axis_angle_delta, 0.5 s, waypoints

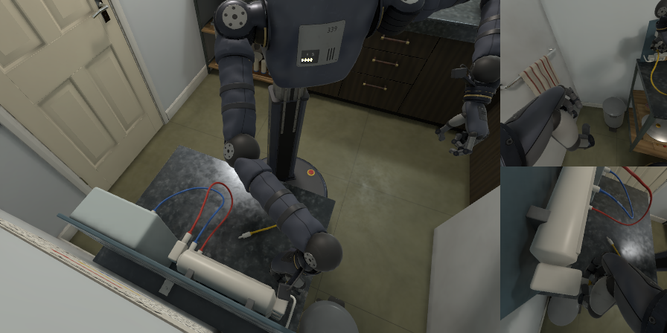R 658 -190 121, 44 9 -89, -69 -60 -41, 1, tips 14 36 105, 18 58 108, 7 46 62, -10 44 56, -22 42 51. L 378 330 229, 8 -41 -91, -100 0 -9, 20, tips 17 -23 106, 17 -71 108, 6 -44 74, -10 -40 66, -22 -39 59. Base. Camera 763 -276 855, -56 6 -83, 16 99 -4

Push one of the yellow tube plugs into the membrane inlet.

right position: 1.9 -1.0 0.1; rotation: 0.27 0.26 -0.93 3.0; gripper: 0.0; thumb: 0.8 2.5 -1.8; index: 0.7 -2.8 -2.2; middle: 0.0 0.0 0.0; ring: 0.0 0.0 0.0; little: 0.0 0.0 0.0
left position: 0.3 -0.2 -0.1; rotation: 0.56 0.83 -0.01 0.2; gripper: 2.0; thumb: 0.0 0.0 0.0; index: 0.0 0.0 0.0; middle: 0.0 0.0 0.0; ring: 0.0 0.0 0.0; little: 0.0 0.0 0.0
base: 0.0 0.0 0.0
